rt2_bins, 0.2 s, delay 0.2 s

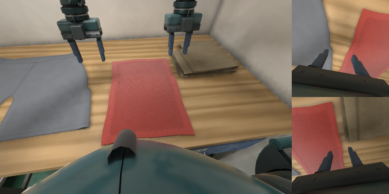R 516 -193 939, -15 -1 -99, 2 -100 0, 47. L 518 131 936, -12 1 -99, 0 -100 -1, 70. Base. Head -8 50. Camera 106 -11 1178, 64 -9 -77, -14 -99 0

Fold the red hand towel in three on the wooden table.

0 147 134 118 128 116 127 146 148 111 118 128 122 128 127 128 128 128 128 128
